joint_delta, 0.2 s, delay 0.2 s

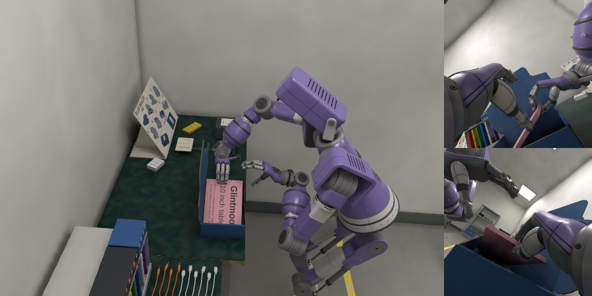R joints -67 139 50 76 32 71 42, 486 -67 896, -4 83 -55, -3 55 83, 5, tips 13 34 124, 21 54 123, 4 54 123, -12 54 121. L joints 54 11 -92 123 -79 -97 68, 382 -67 952, 90 1 -43, -43 0 -90, 96, tips 15 12 123, 21 -106 124, 4 -106 125, -12 -107 122. Torso joints 393. Base. Camera 452 1322 2065, 3 -82 -58, -100 -7 4

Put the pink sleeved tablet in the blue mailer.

R501499500502498498496495t500540478i498478488m501491496r501496498 L498490490472460497518500t500500500m500500500r500500499
